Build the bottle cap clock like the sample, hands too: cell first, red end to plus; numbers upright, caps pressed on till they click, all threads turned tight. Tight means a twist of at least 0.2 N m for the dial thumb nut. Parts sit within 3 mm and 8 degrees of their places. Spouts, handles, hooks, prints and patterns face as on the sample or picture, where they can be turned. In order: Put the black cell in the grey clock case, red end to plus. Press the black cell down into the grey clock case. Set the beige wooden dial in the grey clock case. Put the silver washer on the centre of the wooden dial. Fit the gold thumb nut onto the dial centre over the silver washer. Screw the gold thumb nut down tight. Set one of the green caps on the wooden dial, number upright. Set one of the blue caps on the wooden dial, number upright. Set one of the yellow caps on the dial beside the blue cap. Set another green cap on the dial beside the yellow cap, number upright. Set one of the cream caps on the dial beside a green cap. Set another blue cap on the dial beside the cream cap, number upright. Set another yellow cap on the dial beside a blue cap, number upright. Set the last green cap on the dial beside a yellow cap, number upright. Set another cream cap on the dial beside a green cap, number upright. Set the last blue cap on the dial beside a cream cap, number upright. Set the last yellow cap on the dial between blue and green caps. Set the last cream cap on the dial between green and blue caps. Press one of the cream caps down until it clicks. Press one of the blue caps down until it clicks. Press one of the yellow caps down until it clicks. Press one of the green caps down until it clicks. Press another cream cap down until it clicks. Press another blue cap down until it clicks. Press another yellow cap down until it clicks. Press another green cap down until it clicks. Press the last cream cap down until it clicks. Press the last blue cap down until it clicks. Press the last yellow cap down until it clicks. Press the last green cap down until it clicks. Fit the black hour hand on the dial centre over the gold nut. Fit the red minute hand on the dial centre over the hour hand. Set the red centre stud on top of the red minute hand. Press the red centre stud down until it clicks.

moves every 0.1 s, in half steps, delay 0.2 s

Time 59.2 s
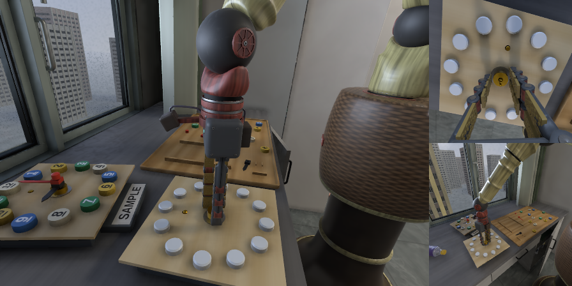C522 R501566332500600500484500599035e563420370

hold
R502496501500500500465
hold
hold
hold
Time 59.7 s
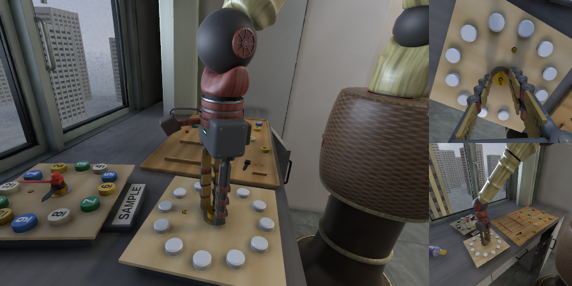C522 R501566332500600500469500595036e564420370

hold
hold
hold
hold
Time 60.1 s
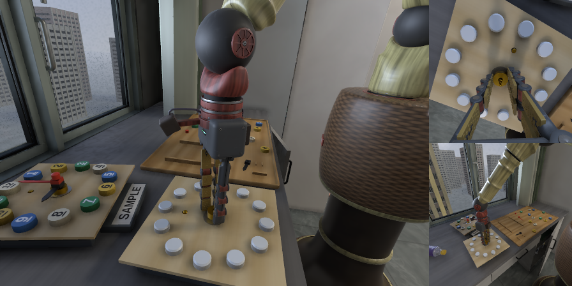C522 R501566332500600500469500595028e563420370

hold
hold
hold
hold
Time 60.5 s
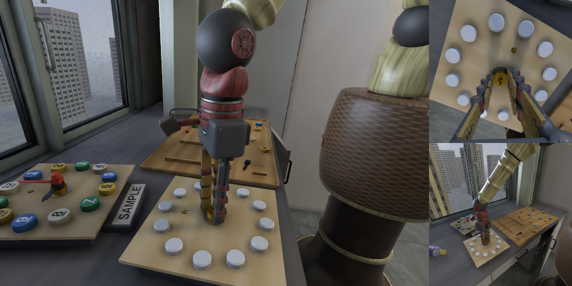C522 R501566332500600500469500595027e563420370

R504498501500516500500
R504502501500536500500
R504502501500566500500
R504502501500592500500
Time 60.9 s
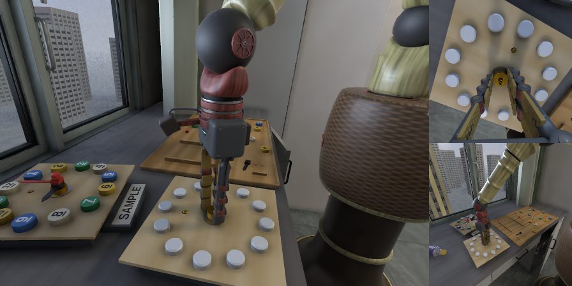C522 R501566332500600500473500596027e563420370

R504502501500608500500
R504502501500612500500
R504502501500612500500
R504502501500610500500
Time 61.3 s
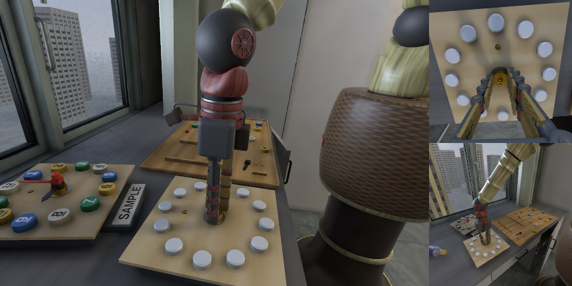C522 R501566332500600500530500595027e563420370

R503502503500610500500
R503502503502612501500
R503502503502612501500
R503502503500612500500
